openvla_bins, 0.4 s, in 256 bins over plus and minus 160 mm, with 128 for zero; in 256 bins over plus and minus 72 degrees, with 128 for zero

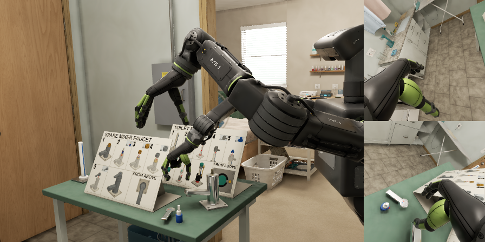R -16 213 1315, 4 99 17, -98 1 18, 59, tips 15 10 124, 24 84 126, 6 84 125, -10 40 66, -21 40 59. L -48 2 915, 5 99 16, 99 -3 -11, 96, tips 15 12 123, 21 -106 124, 4 -106 125, -13 -107 122, -28 -104 102. Base. Camera 572, -5 -99 -16

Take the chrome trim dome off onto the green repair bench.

202 88 156 126 103 124 156 128 128 128 128 128 128 128 128 128 128 128 128 128 128 128 128 128 129 128 128 128 255 128 128 128 128 128 128 128 128 128 128 128 128 128 128 128 128 128 128
